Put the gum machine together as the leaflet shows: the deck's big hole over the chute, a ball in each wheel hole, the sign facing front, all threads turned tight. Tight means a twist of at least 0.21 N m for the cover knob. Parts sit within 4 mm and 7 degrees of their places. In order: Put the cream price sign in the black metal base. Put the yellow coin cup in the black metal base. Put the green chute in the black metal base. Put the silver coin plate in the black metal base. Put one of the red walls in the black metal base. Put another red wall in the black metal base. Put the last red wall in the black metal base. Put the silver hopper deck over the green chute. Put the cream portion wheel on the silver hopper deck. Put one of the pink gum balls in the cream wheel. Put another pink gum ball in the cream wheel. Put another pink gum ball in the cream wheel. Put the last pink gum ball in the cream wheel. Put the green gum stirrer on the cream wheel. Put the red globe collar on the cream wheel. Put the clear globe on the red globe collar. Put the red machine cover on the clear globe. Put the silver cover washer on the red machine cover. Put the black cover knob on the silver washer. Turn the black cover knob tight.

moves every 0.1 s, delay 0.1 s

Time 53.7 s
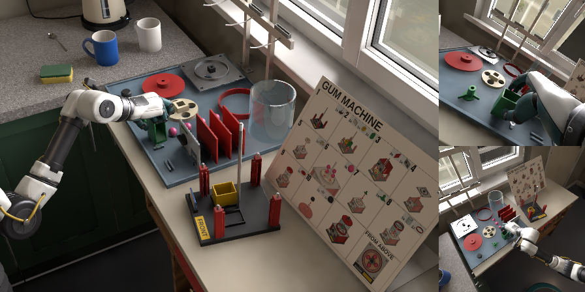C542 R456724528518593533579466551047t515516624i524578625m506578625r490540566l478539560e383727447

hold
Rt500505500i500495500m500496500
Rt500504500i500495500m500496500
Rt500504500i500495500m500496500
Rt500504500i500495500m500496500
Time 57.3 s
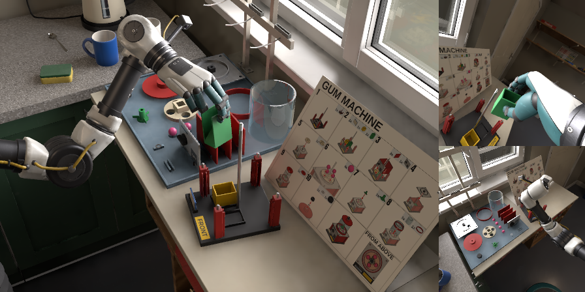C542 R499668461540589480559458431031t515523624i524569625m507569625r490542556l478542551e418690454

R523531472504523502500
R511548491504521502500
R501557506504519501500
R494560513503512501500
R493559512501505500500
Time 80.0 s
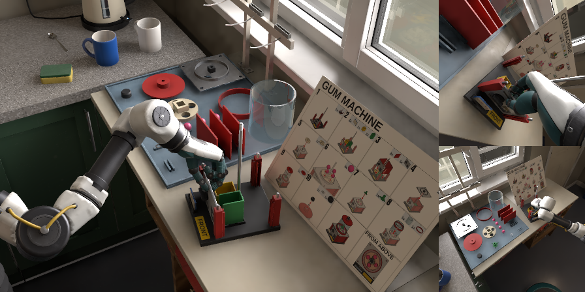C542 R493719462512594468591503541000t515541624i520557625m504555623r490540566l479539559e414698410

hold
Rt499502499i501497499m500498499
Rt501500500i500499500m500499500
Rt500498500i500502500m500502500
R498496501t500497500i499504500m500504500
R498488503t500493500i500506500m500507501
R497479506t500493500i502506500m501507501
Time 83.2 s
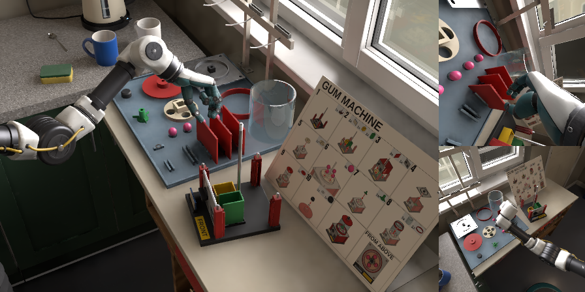C542 R490711516526587458585500553016t515531624i523563625m506562625r490540566l479539559e401697477

hold
R498497499
hold
hold
R498505499500499500500
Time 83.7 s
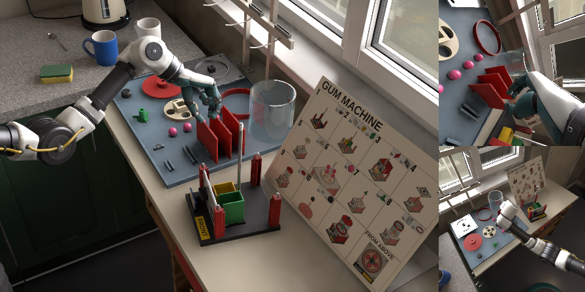C542 R490711516526587458585500553016t515531624i523563625m506562625r490540566l479539559e401697476

R498511499
R498517499
R498517499
R498517499
R499511500
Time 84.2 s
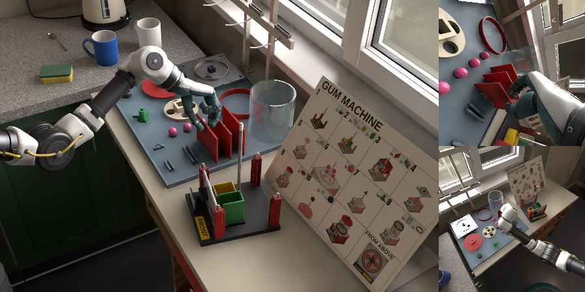C542 R490718516526587458584500554016t515531624i523563625m506562625r490540566l479539559e400700475

R498506500
hold
hold
hold
hold
Rt500506500i498497500m498496500
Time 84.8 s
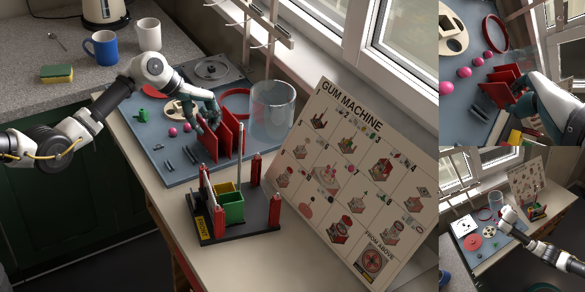C542 R490721516526587458584500554016t515531624i523563625m506562625r490540566l479539559e399702474

Rt500507500m498495499
Rt501507500i499497500m499494499
Rt501508499i499496500m499494498
Ri500496500m500494498
Rt501506498i499495499m500494497
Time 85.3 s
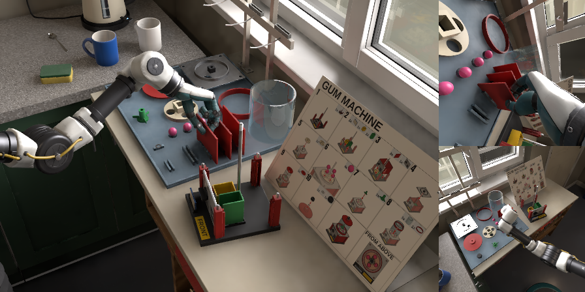C542 R490721516526587458584500554004t516539624i522559625m505556624r490540566l479539559e399702474

Rt501509497i500494498m500493496
Rt501512496i499493497
Rt501513495i499493497m500493496
Rt501514495i499493497
Rt501515495
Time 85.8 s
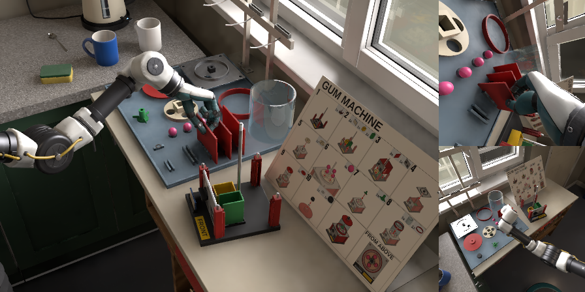C542 R490721516526587458584500554000t516540624i521556625m503554623r490540566l479539559e399702474

hold
hold
R499488499
R499479498499499500500
R500473492500493499500
R500475485500486500500
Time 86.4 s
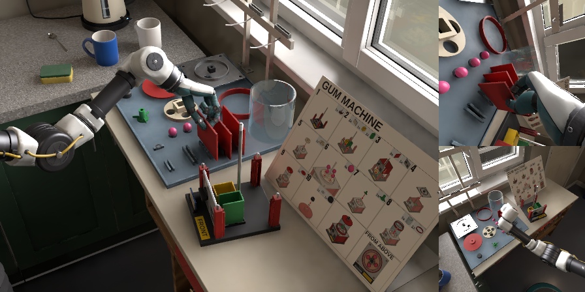C542 R490716515527587458584501555000t516541624i521557625m503554623r490540566l479539559e400701474

R504476478500480500500
R508476475500475500500
R511478473500473500500
R512479473500471500500
R512480474500471500500
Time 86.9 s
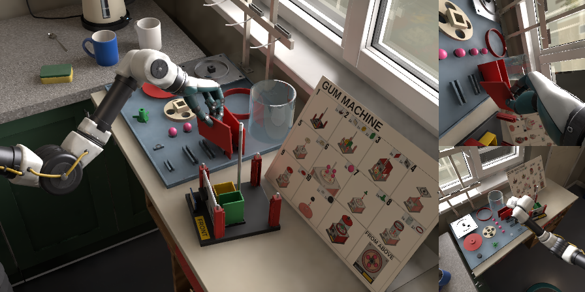C542 R495705504541587472556500583000t516541624i521557625m503554623r490540566l479539559e408703458

R512481475500471500500
R512482474500472501500
R513482473501471501500
R513482471501472501500
R513482469501472500500
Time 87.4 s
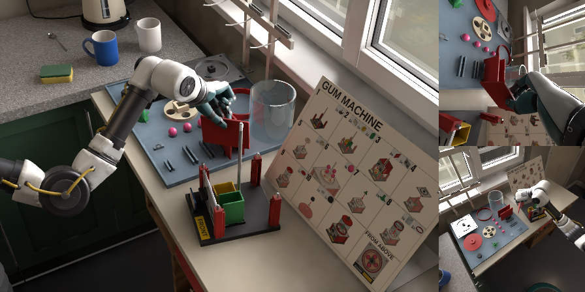C542 R502697492550587494509501600000t516541624i521557625m503554623r490540566l479539559e420693433

R511484470501474500500
R507488472501477500500
R501494478501482500500
R497500483500487500500
R495502490500492501500
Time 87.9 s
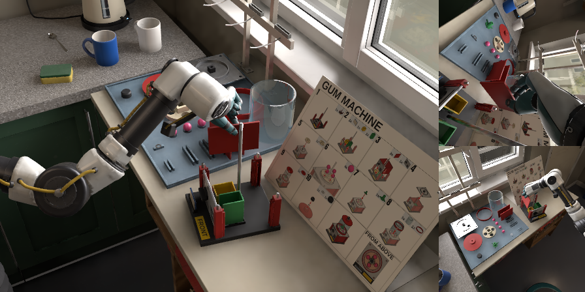C542 R506692480548586515470500595000t516541624i521557625m503554623r490540566l479539559e425679422

R497501495
hold
hold
hold
R497498499
hold
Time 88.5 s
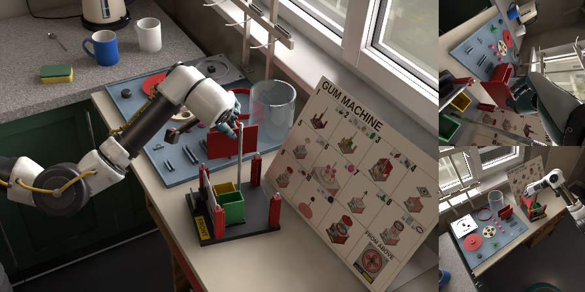C542 R506694478547587517466500594000t516541624i521557625m503554623r490540566l479539559e426678420

hold
hold
R497499500497499498500
R496501500495498497500
R495503500494497497500
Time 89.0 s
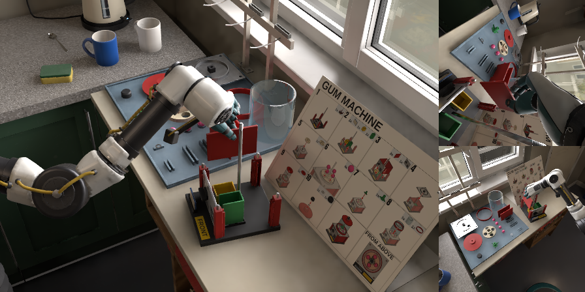C542 R505694478548586515465503594000t516541624i521557625m503554623r490540566l479539559e426678420

R496504499494497497500
R496504499
R496504499499499498500
R495502498500500499500
R495500498
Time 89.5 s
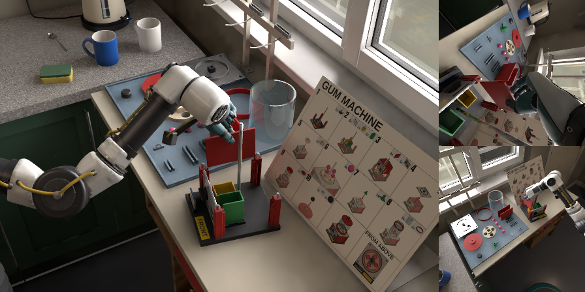C542 R504697478551585512462510592000t516541624i521557625m503554623r490540566l479539559e425680420

R498500499499500502500
R501501501499500505500
R502501502499500505500
hold
R499498500
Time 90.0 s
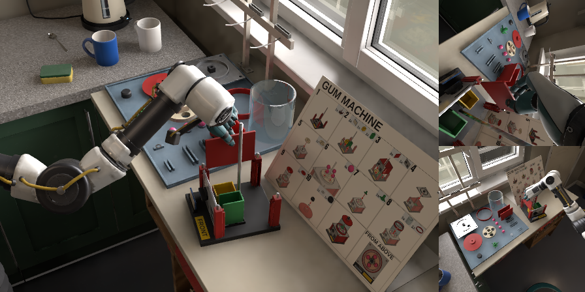C542 R505698478546588511461509592000t516541624i521557625m503554623r490540566l479539559e426680424

hold
R498497499500500500500
hold
hold
R498498500499500501500
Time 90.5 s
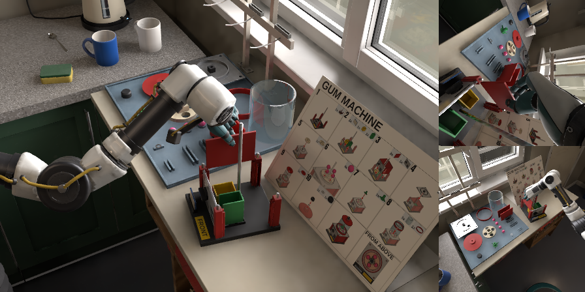C542 R505698478546588510461509592000t516541624i521557625m503554623r490540566l479539559e426679426

R498499500499499502500
R498501500
R498503500
R497503500
R497501499
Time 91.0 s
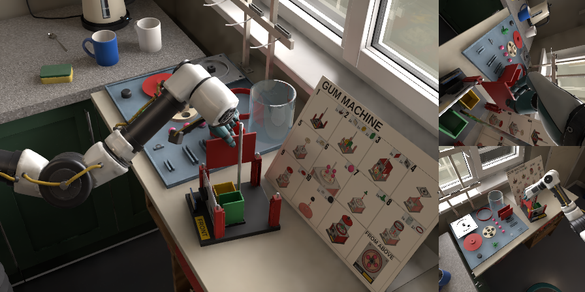C542 R505699478544589510460509591000t516541624i521557625m503554623r490540566l479539559e426679428

R497500499
hold
hold
R501498499499501503500
R502496500498500506500
hold
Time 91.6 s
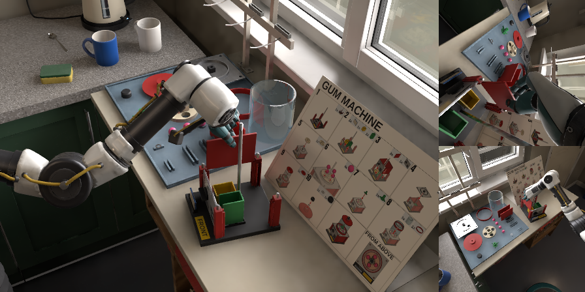C542 R506699478543590509461509592000t516541624i521557625m503554623r490540566l479539559e426679429

hold
hold
hold
hold
hold
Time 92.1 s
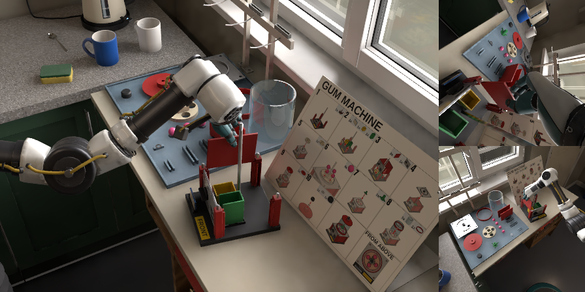C542 R506699478539592509460509591000t516541624i521557625m503554623r490540566l479539559e427676434

hold
hold
hold
R497497500
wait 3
R496498500
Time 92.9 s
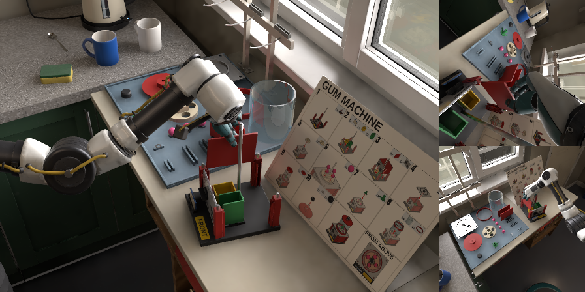C542 R506699479539591508460509591000t516541624i521557625m503554623r490540566l479539559e427676434

R496499500500501499500
R495500498500501496500
R494500498501500494500
R494500498
R495500499
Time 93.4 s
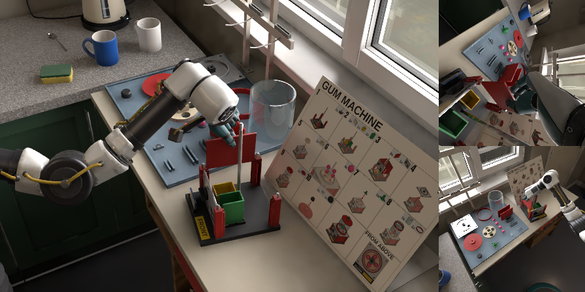C542 R505699478545589509461511592000t516541624i521557625m503554623r490540566l479539559e426679429

hold
hold
hold
hold
R497497500
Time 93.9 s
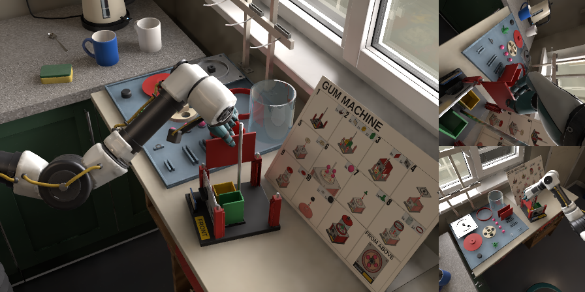C542 R505699478545589509461510592000t515540624i521557625m503554623r490540566l479539559e426680427

R497494500
R497494500
hold
hold
hold
hold
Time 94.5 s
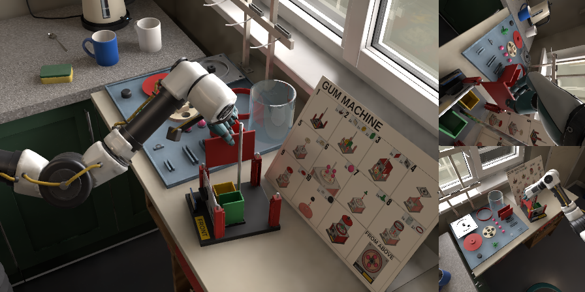C542 R505698478544589509461510591000t516540624i521557625m503554623r490540566l479539559e426679428

R499498499499500501500
R499498499498500501500
R498501500
R498503500
R498502499
R498500499500500501500
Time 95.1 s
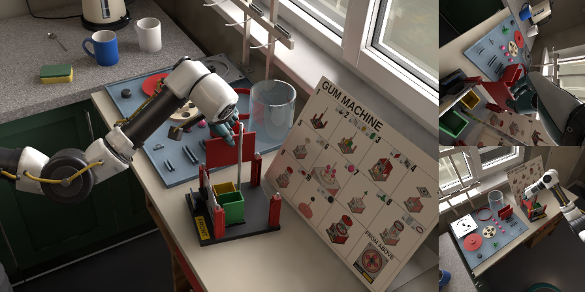C542 R505699478544590507461511591000t516540624i521557625m503554623r490540566l479539559e426679430

R498500499
hold
hold
R497497500
R497494499
R498494500
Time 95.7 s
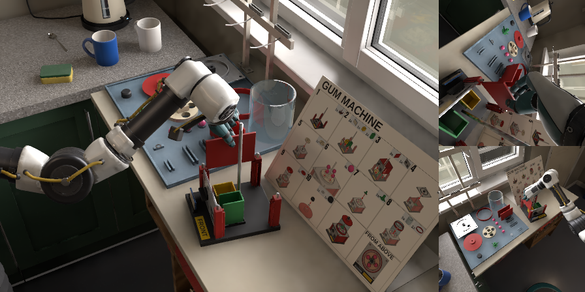C542 R505699478543590507461511591000t516540624i521557625m503554623r490540566l479539559e426679430

hold
hold
R497497499
hold
hold
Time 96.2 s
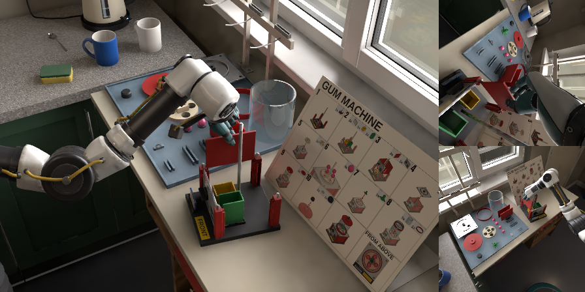C542 R505698478543590507461511591000t516540624i521557625m503554623r490540566l479539559e426678431

hold
R498498499
R498499498
R498501498499500500500
R497503499
R497502500
hold
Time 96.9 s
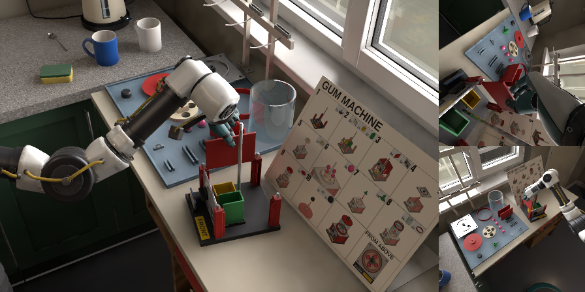C542 R505699478543590507461512591000t516540624i521557625m503554623r490540566l479539559e426679431

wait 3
R497497500
R497494500
R497494500
hold
hold
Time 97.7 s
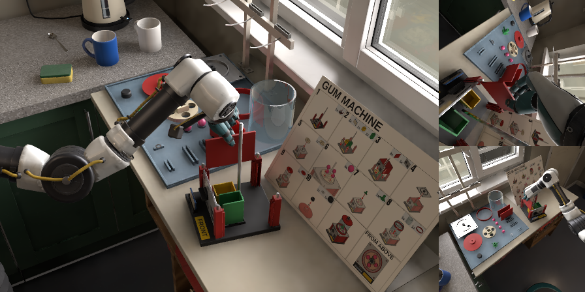C542 R505698478543590507461512591000t516540624i521557625m503554623r490540566l479539559e426678431

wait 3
R498498500500499501500
R498501500
R498503500
R497502500
hold
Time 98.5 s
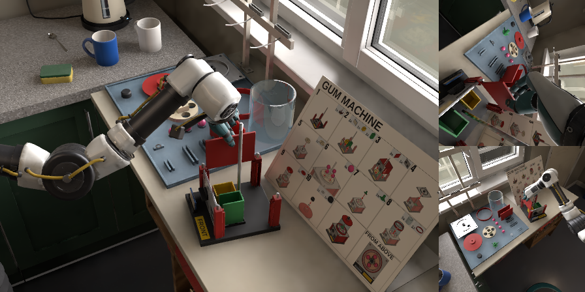C542 R505699478542591507460512591000t516540624i521557625m503554623r490540566l479539559e426678432

hold
R498499499
hold
hold
hold
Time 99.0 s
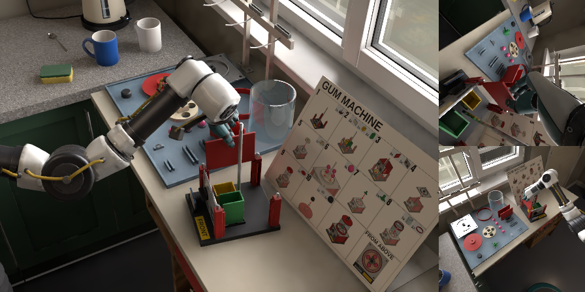C542 R505700478542591507460512591000t516540624i521557625m503554623r490540566l479539559e426678432

hold
R497496498501501497500
R494495498501501494500
R493496498501500495500
hold
hold
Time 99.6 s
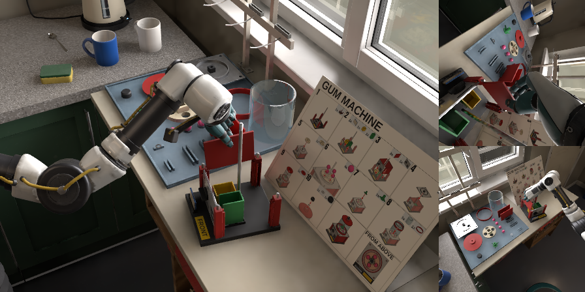C542 R504699478547588508461513591000t516540624i521557625m503554623r490540566l479539559e425681425

hold
hold
hold
hold
R499498500499500501500
R500499500498500503500
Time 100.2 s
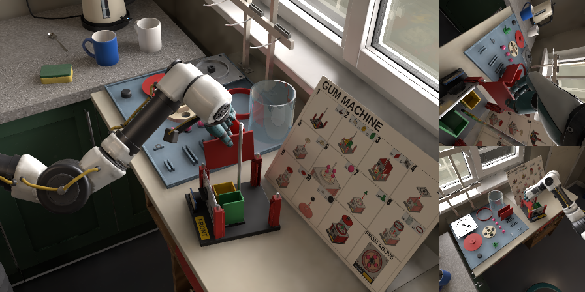C542 R504699478547588508461513591000t516540624i521557625m503554623r490540566l479539559e425680426

R502500501498500505500
R502500502498500506500
hold
R498498500499500502500
hold
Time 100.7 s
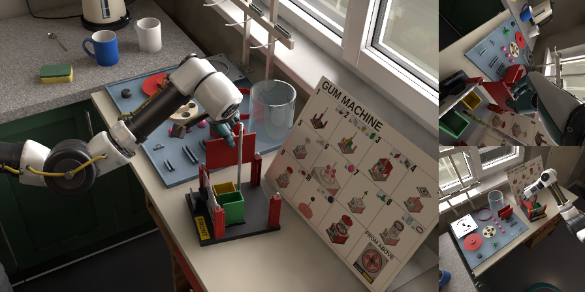C542 R505700479540592506460512591000t516540624i521557625m503554623r490540566l479539559e426677434

hold
hold
hold
R497506500
R497515500
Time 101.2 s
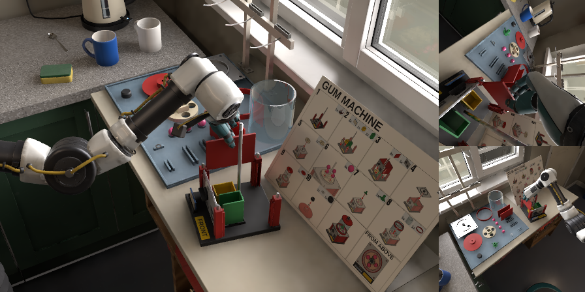C542 R505700479539592505460512591000t516540624i521557625m503554623r490540566l479539559e427677435

R497524499
R498528499
R497528500
R497525500
R497519500
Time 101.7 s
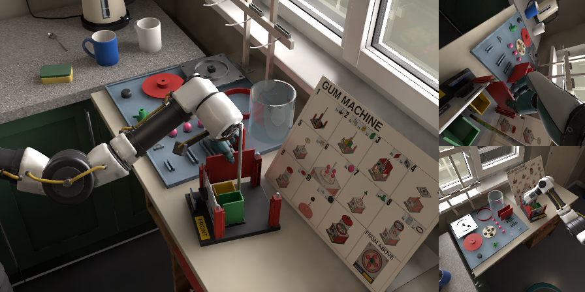C542 R505713479539592505460512591000t516540624i521557625m503554623r490540566l479539559e425682433

R497514500
R497507500
R498503500
hold
hold
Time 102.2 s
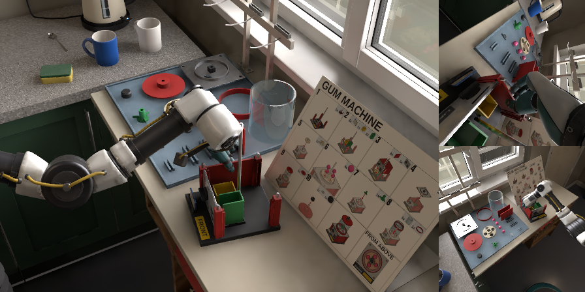C542 R505720479539592505460512591000t516540624i521557625m503553622r490540566l479539559e424685432

hold
Rt499502500i500496499m501498500
Rt499500500i500499500m500499500
Rt500498500i500502500m500502500
R497496499t500497499i499505500m499505500
R494488499t500493499i500507500m500508501
R492480500t500492499i502505500m501507501
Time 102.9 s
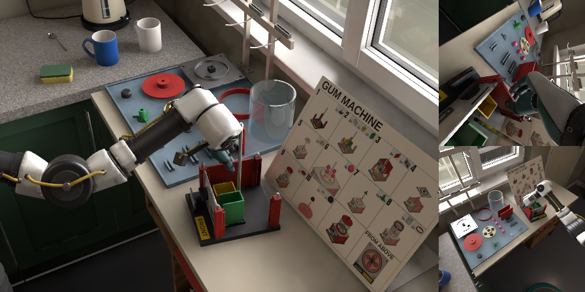C542 R505719479539592505460512591007t516536625i520560625m503557623r490540566l479539559e424685432

R492474507500504501500t499495500i503501501m502504502
R491473519501510503500
R489475534502517505500i501499500m502501501
R485481545503523506500
R480486548503526507500
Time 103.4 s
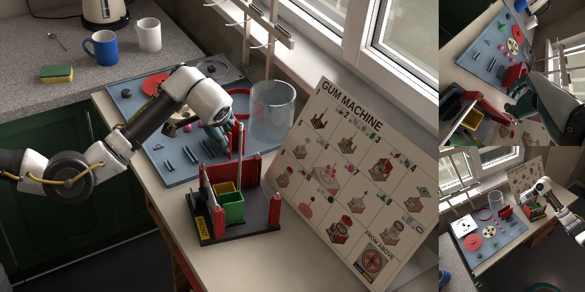C542 R501708488535594500475509596017t515530624i523562625m506562625r490540566l479539559e424684435

R477489546504527507500
R476491542505528507500
R474493540505528507500
R473494538505527507500
R473494539505527506500
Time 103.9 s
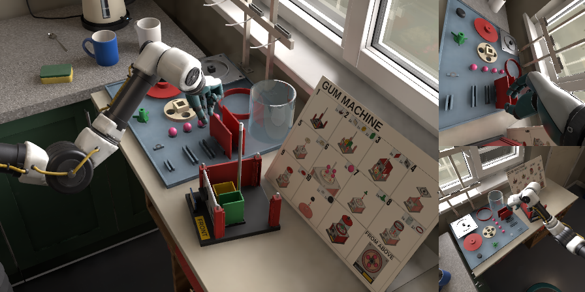C542 R489704510521598494522502598017t515530624i523562625m506563625r490540566l479539559e418692450

R472495540505528506500
R472496540505528505500
R471498539506528505500
R470499540506527505500
R472502539505524504500
